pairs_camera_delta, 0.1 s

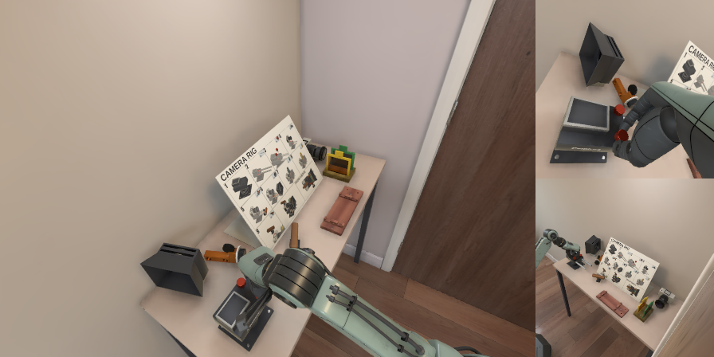R -21 273 611, 6 77 63, -52 -51 68, 8, tips 20 38 148, 21 75 150, 8 54 76, -13 52 68. Base. Camera 704, -10 -77 -63

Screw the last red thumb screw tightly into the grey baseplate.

position x=+1 y=+1 z=-1 rotation rx=+0.1 ry=+0.8 rz=-1.1 grip=-8 thumb thumb_x=+1 thumb_y=+6 thumb_z=-2 index index_x=+1 index_y=-7 index_z=-2 middle middle_x=+0 middle_y=-1 middle_z=+1 ring ring_x=+0 ring_y=-1 ring_z=+1 | base forward=+0 left=+0 turn_left=+0.0
